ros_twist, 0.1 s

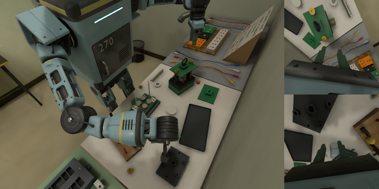R 498 -202 99, -21 21 -95, -72 -69 0, 38. L 380 302 284, 1 0 -100, -64 77 0, 37. Base. Camera 648 -451 731, -45 48 -75, 80 60 -10

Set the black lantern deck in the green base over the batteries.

right_twist: {linear: {x: 0.206, y: -0.127, z: -0.018}, angular: {x: -0.48, y: -0.50, z: 0.11}}
right_gripper: {position: 0.038}
left_twist: {linear: {x: 0.000, y: 0.000, z: 0.000}, angular: {x: 0.00, y: 0.00, z: 0.00}}
left_gripper: {position: 0.037}
cmd_vel: {linear: {x: 0.000, y: 0.000}, angular: {z: 0.00}}
